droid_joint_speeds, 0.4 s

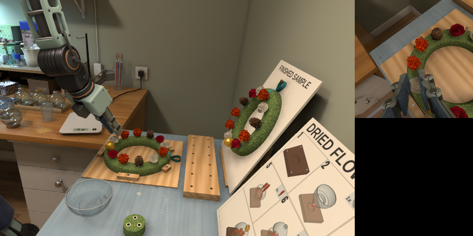R joints -4 28 -6 141 -61 -30 -160, 447 101 64, 41 38 -83, 68 -73 0, 18. Torso joints 394. Camera 415 -603 410, 30 87 -40, 95 -29 7

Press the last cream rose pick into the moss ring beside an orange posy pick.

[-0.03, 0.12, -0.03, -0.02, 0.12, -0.06, -0.12, 1.00, 0.000]
